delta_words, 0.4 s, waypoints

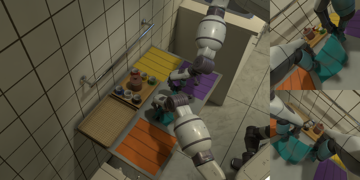R 210 1167 945, 0 100 1, -91 0 41, 0, tips 22 50 152, 30 69 154, 6 69 154. L 121 1218 825, 0 100 0, 63 0 -77, 0, tips 22 -50 151, 29 -71 154, 6 -71 153. Base. Camera 1278, -2 78 63, 100 2 0

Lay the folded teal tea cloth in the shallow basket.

R left 7 up 14 near 1 ccw 3 open 1t501510497i500493498m500497499 L left 7 up 36 near 3 ccw 2 close 1t500491497i500508497m500503499 B500500500
